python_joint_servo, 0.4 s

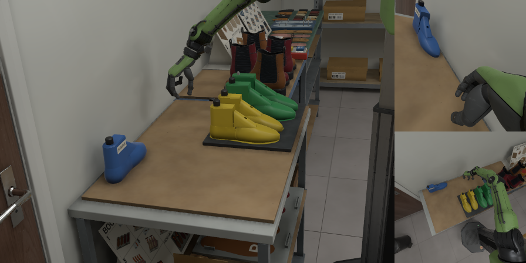R joints -58 78 43 29 112, 157 -760 131, -4 9 -100, 78 -62 -8, 31, tips 14 23 125, 24 70 126, 6 70 125, -10 41 66. Torso joints 875. Base. Camera 1494 339 746, -72 -56 -41, -59 80 -7
arm.servo_j([-1.018, 1.357, 0.749, 0.508, 1.953])
arm.gripper.move(0.031)
arm.move_thumb(0.014, 0.023, 0.125)
arm.move_index(0.024, 0.070, 0.126)
arm.move_middle(0.006, 0.070, 0.125)
arm.move_ring(-0.010, 0.041, 0.066)
torso.move(0.875)
base.move(0.000, 0.000, 0.000)

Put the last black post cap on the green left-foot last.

arm.servo_j([-1.033, 1.256, 0.620, 0.477, 2.097])
arm.gripper.move(0.032)
arm.move_thumb(0.015, 0.023, 0.125)
arm.move_index(0.024, 0.070, 0.125)
